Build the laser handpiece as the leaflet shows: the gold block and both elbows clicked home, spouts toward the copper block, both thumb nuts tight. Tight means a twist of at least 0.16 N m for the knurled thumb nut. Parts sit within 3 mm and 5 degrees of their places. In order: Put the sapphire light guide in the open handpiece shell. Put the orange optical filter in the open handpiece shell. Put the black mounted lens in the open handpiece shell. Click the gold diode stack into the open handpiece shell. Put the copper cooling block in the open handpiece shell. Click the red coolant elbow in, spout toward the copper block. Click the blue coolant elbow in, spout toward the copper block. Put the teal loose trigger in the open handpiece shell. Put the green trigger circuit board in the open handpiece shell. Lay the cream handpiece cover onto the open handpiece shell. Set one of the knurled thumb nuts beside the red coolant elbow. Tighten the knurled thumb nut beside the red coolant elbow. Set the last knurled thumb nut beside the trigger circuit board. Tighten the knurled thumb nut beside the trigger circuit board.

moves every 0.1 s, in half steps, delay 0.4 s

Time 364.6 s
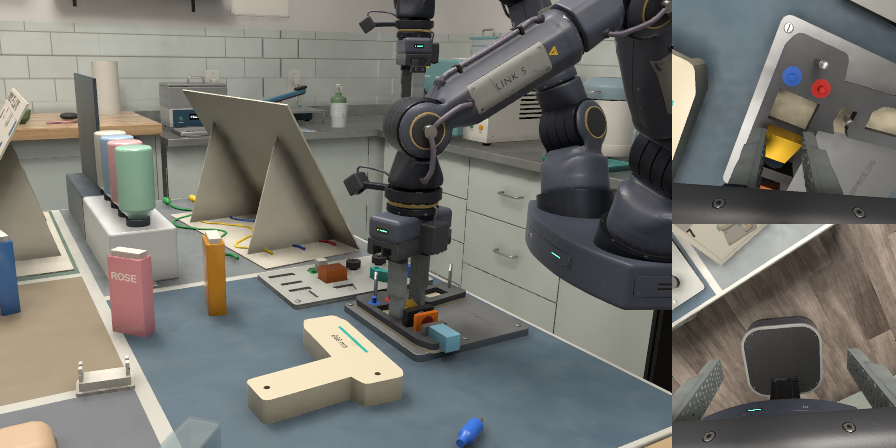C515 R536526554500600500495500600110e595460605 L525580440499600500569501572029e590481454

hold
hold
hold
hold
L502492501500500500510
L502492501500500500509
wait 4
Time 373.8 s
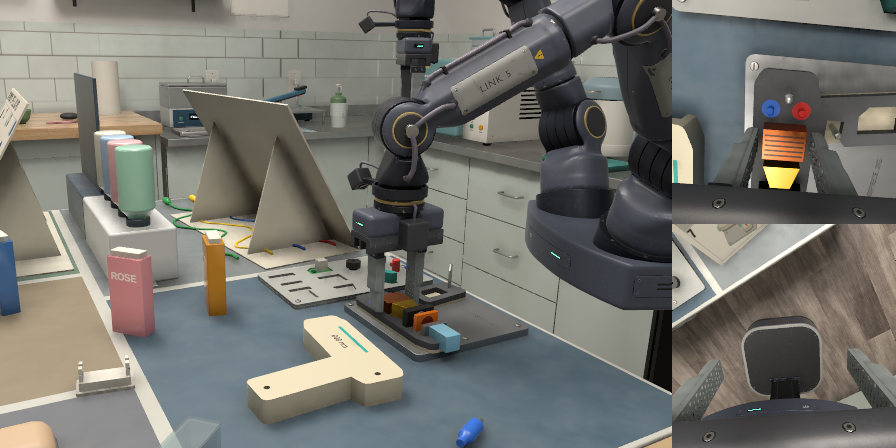C515 R536526554500600500495500600110e595460605 L521579445500600500588500547044e589482454

L513498637498600499500
L513500634500600500500
L514510625502594501500
L514524609502582501500
L509538570500552500500
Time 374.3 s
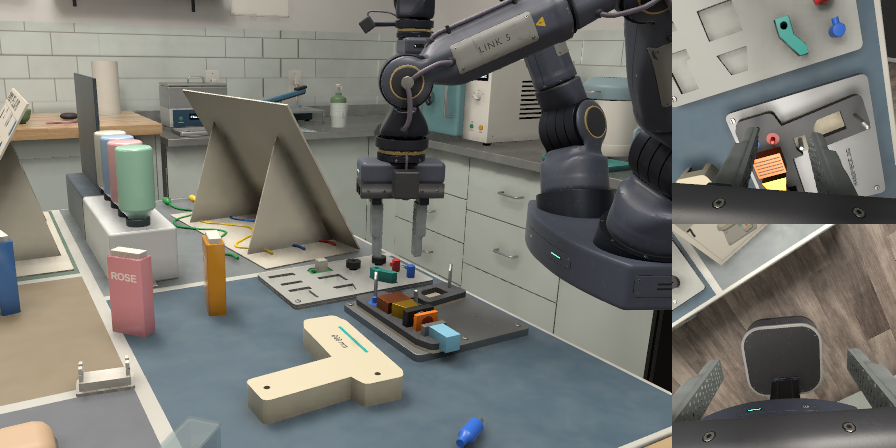C515 R536526554500600500495500600110e595460605 L523567464500600500600500502044e594475458

L504542534500524500500
L503528510
hold
L503500500
hold
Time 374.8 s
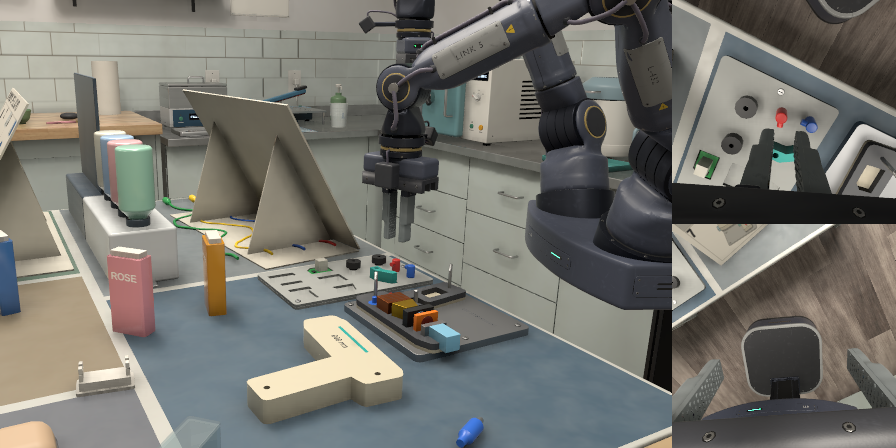C515 R536526554500600500495500600110e595460605 L526572492500600500574500433017e589476463

hold
hold
hold
L500498500
hold
hold
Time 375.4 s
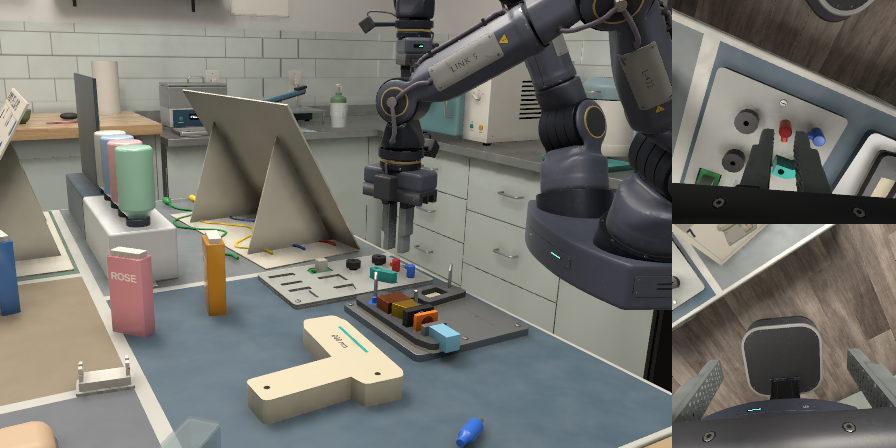C515 R536526554500600500495500600110e595460605 L526576493499600500573501431017e587477463

hold
L503514500500502500500
L504528498
L504532498500502500500
L503528500
L502518501
hold
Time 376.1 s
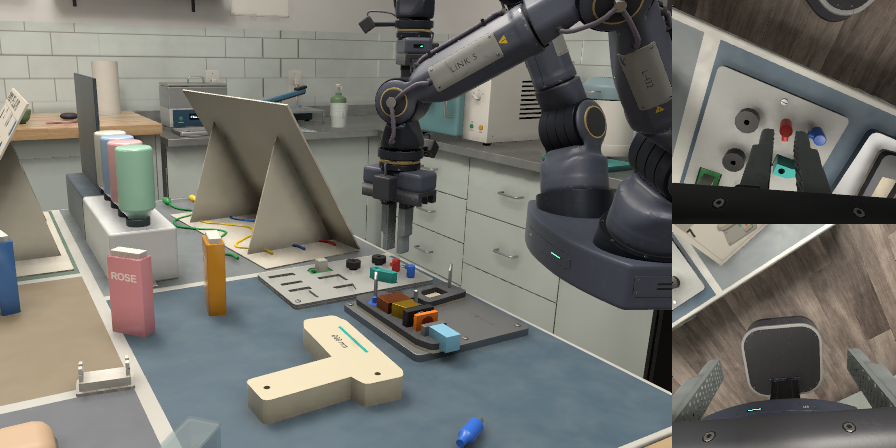C515 R536526554500600500495500600110e595460605 L526577493499600500572501431017e586478463

hold
L502496501500500500483
hold
hold
hold
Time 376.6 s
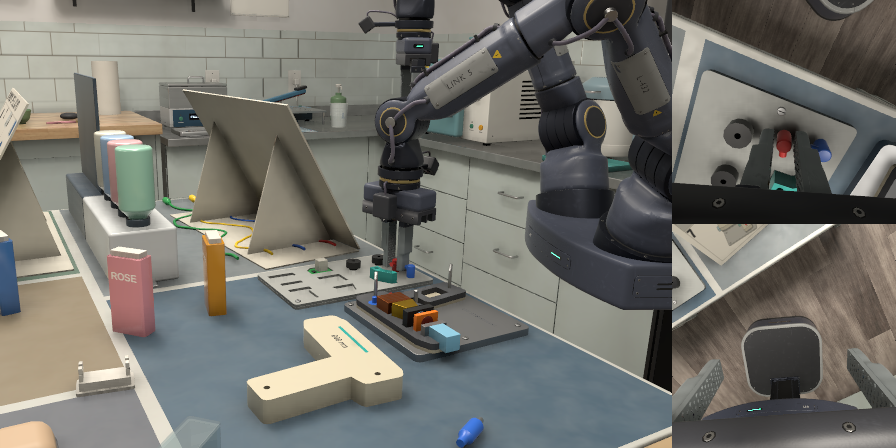C515 R536526554500600500495500600110e595460605 L526583493500600500572500430017e584480463

hold
hold
L502472501
L502442497500498500500
L499416482500484500500
L496412459500464500500
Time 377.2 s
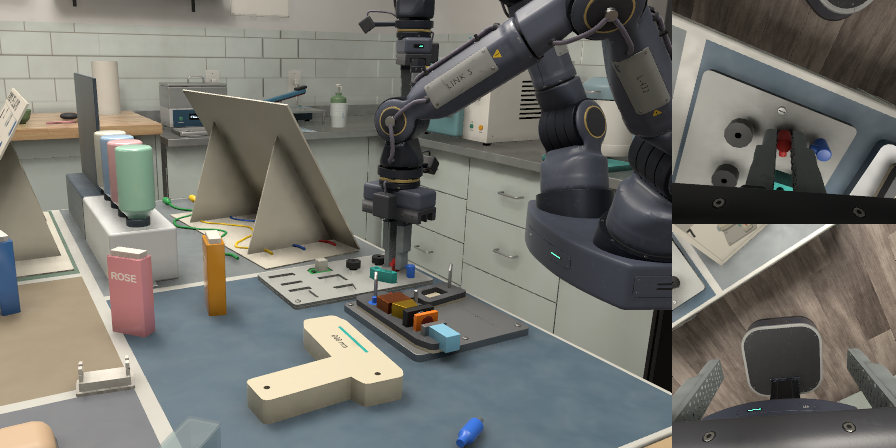C515 R536526554500600500495500600110e595460605 L526583493500600500572500430012e584480463

L492436423500428500500
L487470389501398498500
L485492369501382498500
L485502369498382499500
L488524392498400499500
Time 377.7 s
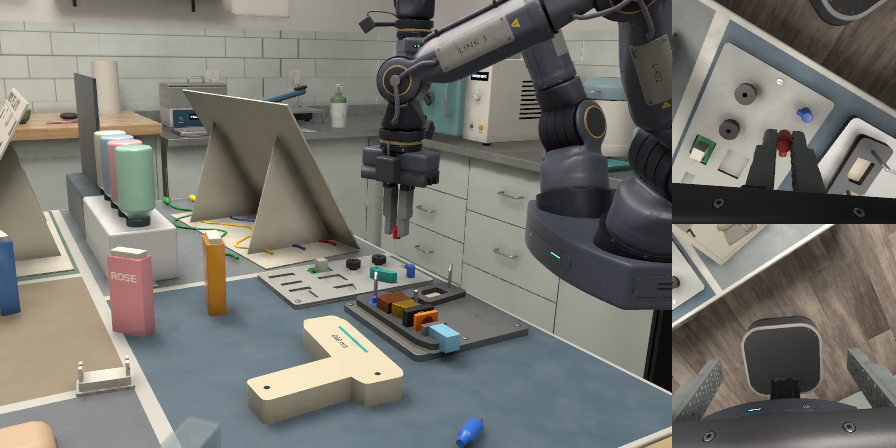C515 R536526554500600500495500600110e595460605 L525566487499600500583501444012e591474462

L492546415500422500500
L497554455499458502500
L501546486499486502500
L502526501
hold
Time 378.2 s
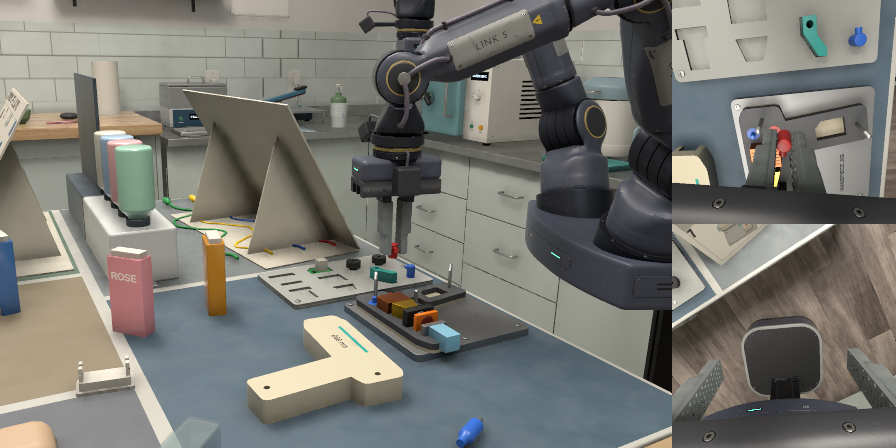C515 R536526554500600500495500600110e595460605 L521567456500600501593499537012e593475459

hold
hold
hold
hold
L502498504
hold
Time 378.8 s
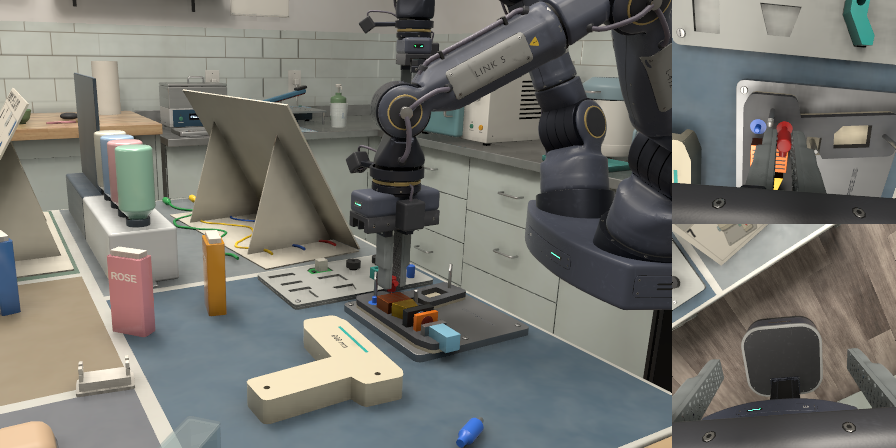C515 R536526554500600500495500600110e595460605 L521576452500600500588500548012e590479457

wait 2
L502504501498498499500
L502512501498496499500
L502518501
L502518501
L502516501
L502512501
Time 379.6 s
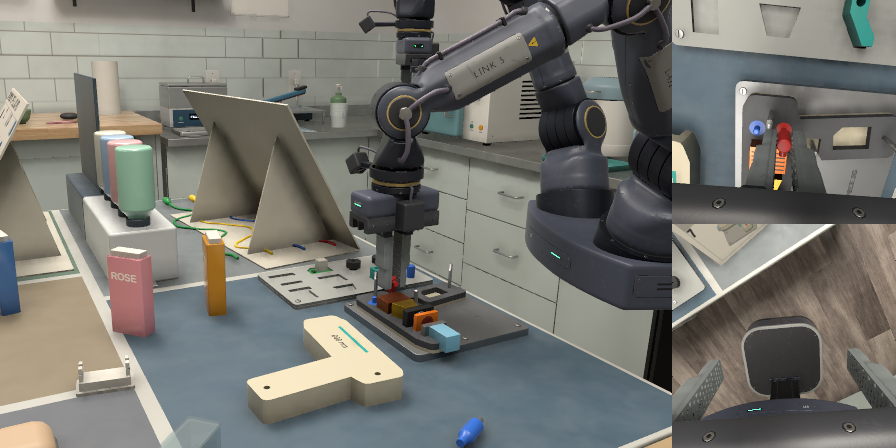C515 R536526554500600500495500600110e595460605 L521576453500600500588500548012e589479457

L502514501
hold
hold
L503504502
L503496502
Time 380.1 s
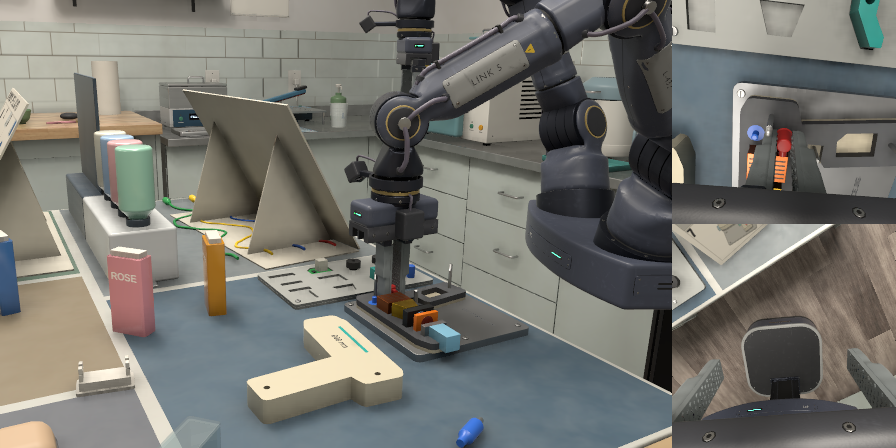C515 R536526554500600500495500600110e595460605 L521579453500600500587500549012e588480457

L503494502
L503492502
hold
hold
hold
hold
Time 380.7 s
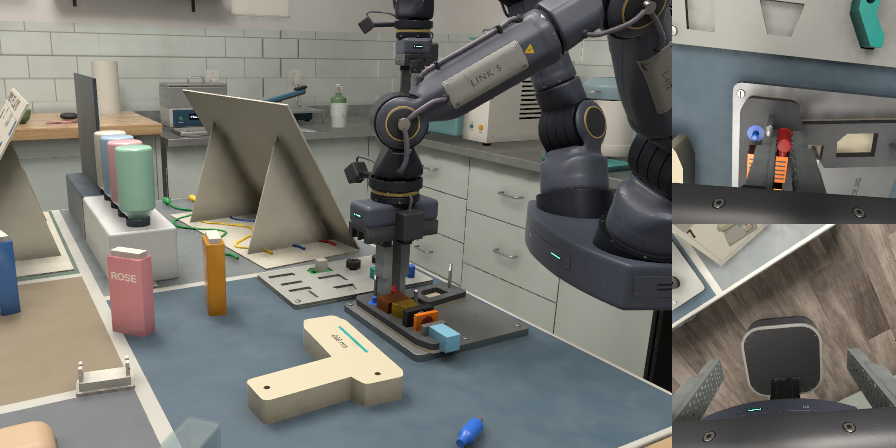C515 R536526554500600500495500600110e595460605 L521579453500600500587500549012e588480457

hold
L500492503500500500510
L500492503500500500506
hold
L503494502
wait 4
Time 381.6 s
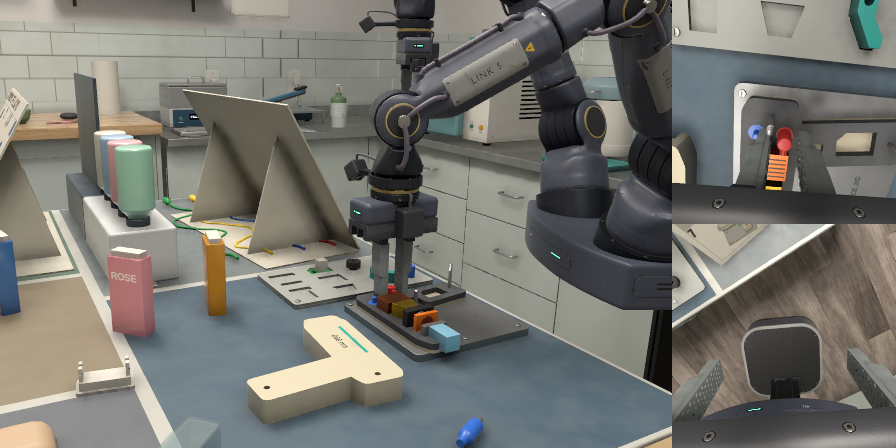C515 R536526554500600500495500600110e595460605 L520578453500600500587500549022e588480457

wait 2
L502468501
L504440508500500500509
L512432537
L525448572500498500500e530468520
L533470604
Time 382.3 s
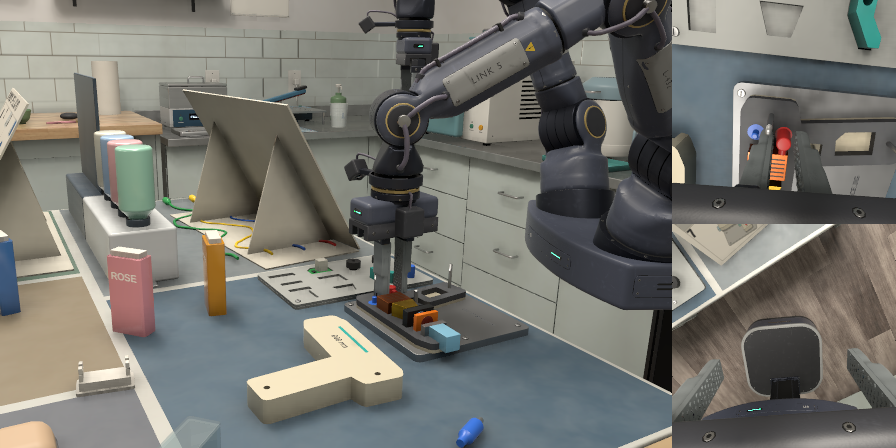C515 R536526554500600500495500600110e595460605 L521578453500600500587500549018e588480457

L538492618500498500500
L536516617
L531534600500498500500
L522544563
L511546529
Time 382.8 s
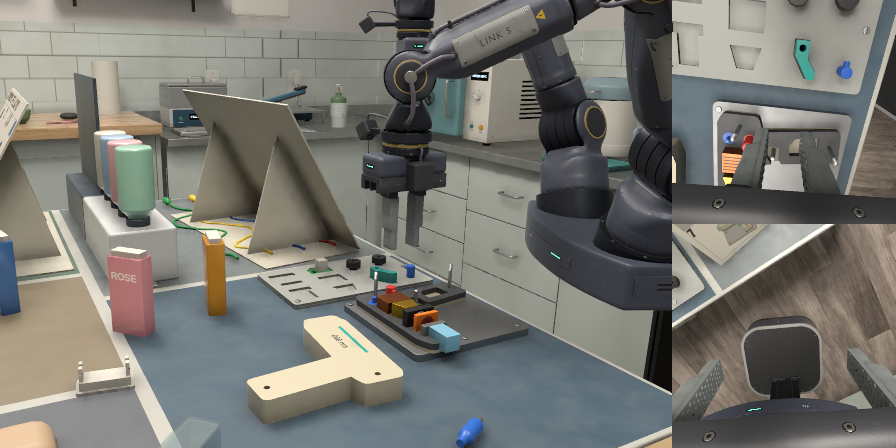C515 R536526554500600500495500600110e595460605 L526566469500600500587500550027e595472462

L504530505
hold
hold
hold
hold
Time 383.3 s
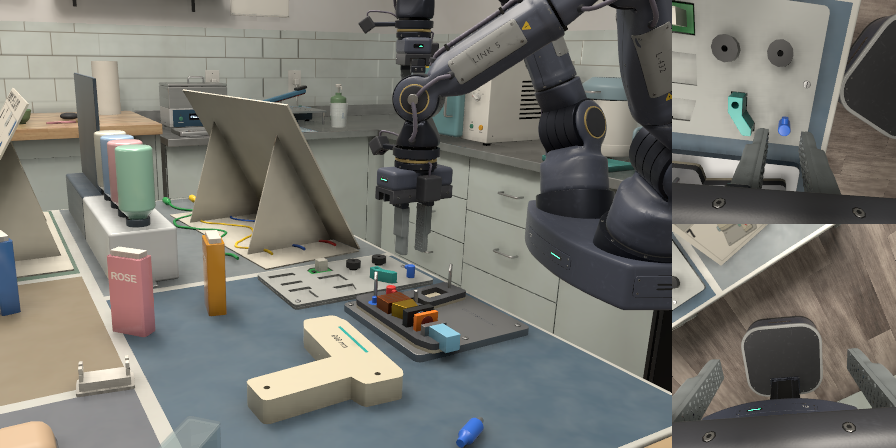C515 R536526554500600500495500600110e595460605 L531575486500600500586500551027e593471467

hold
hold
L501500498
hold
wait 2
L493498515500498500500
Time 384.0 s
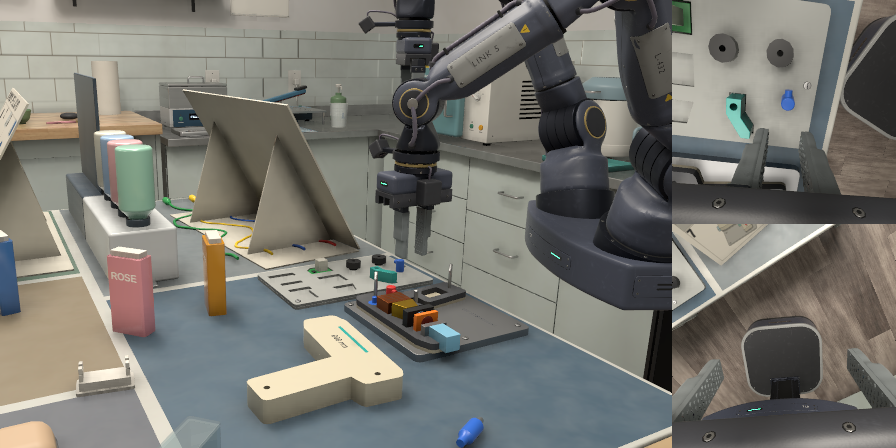C515 R536526554500600500495500600110e595460605 L531576486500600500586500551027e592471467

L488498529
L484498533500498500500
L488498529500498500500
L495498516500498500500
L499498507
hold
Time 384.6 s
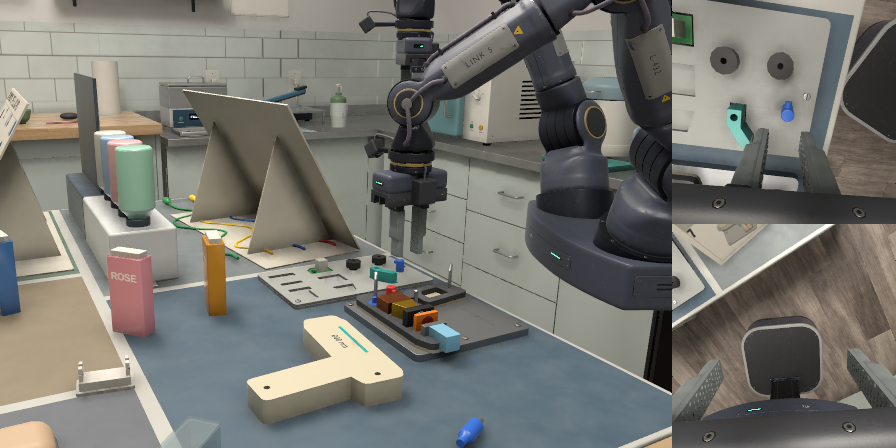C515 R536526554500600500495500600110e595460605 L529576489500600500586500552027e591472468

hold
L502514501
L502528501500500500493
L502534501
L502530501
L502518501
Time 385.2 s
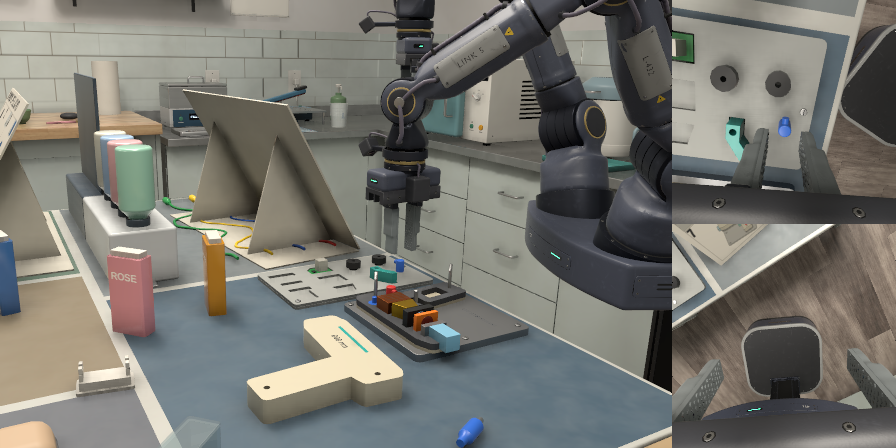C515 R536526554500600500495500600110e595460605 L528576492500600500585500553027e589473470

hold
hold
L502498501500500500480
L502498501
hold
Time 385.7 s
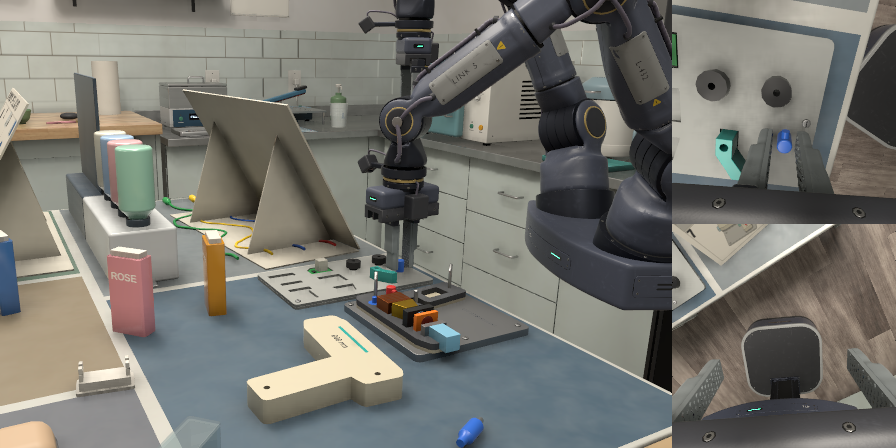C515 R536526554500600500495500600110e595460605 L527583492500600500585500553020e585475470

hold
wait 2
L503470500
L501440498499496502500
L499414492499480502500
L496412482500458500500
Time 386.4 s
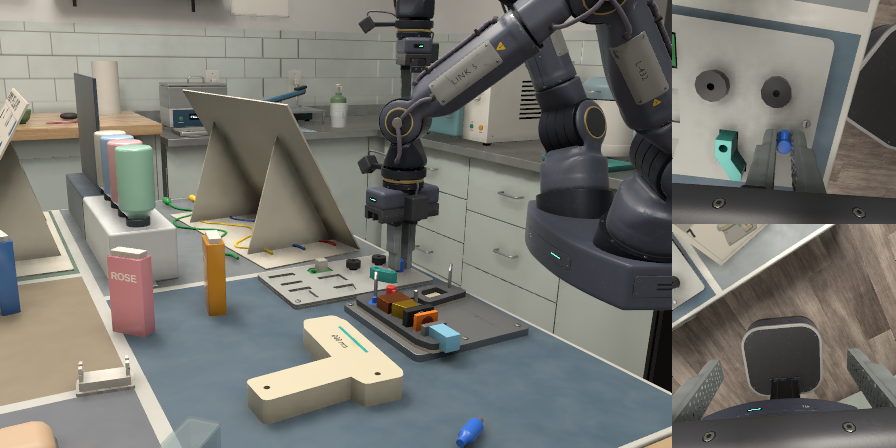C515 R536526554500600500495500600110e595460605 L527583492500600500585500553012e585475470

L490436464501424498500
L488472450501396498500
L486492443500380500500
L484498442499380502500
L484498442499378502500
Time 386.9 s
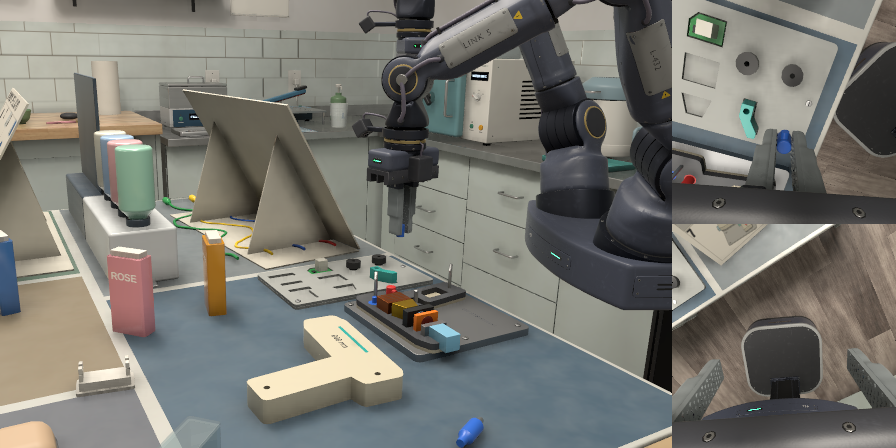C515 R536526554500600500495500600110e595460605 L527566489499600500572501569012e592470471

L484498442500378500500
L486500443500378500500
L485500441500378500500
L484498442499378502500
L486498443499380502500
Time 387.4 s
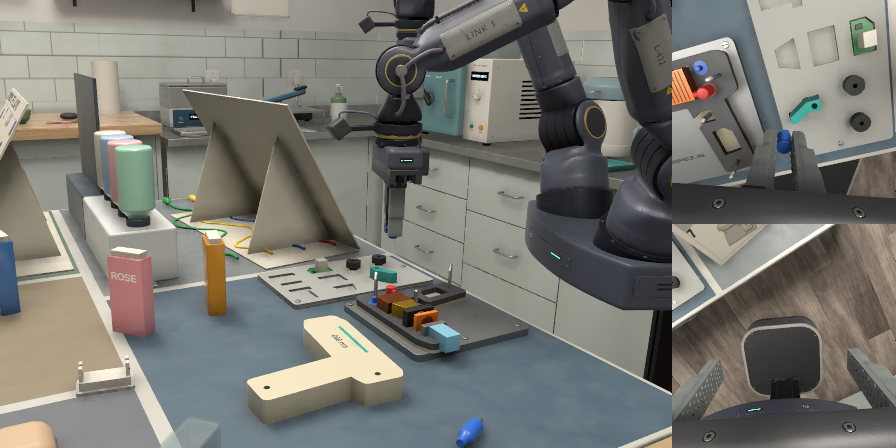C515 R536526554500600500495500600110e595460605 L522564475500600500474500596012e592469473

L486498443499380502500
L484502442500378500500
L487524452500398500500e470526497
L491548463499420502500
L498556480499456502500
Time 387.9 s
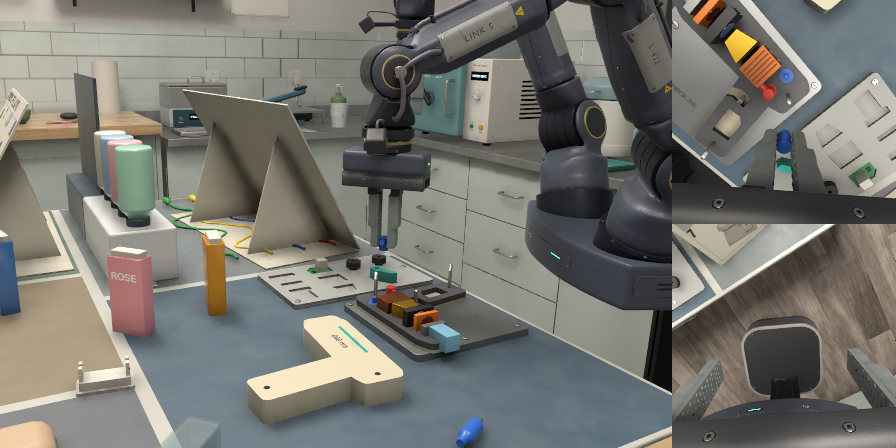C515 R536526554500600500495500600110e595460605 L518564459500600500402500521012e588471475

L501546493499484502500
L502528501
hold
hold
L502496501500500500500
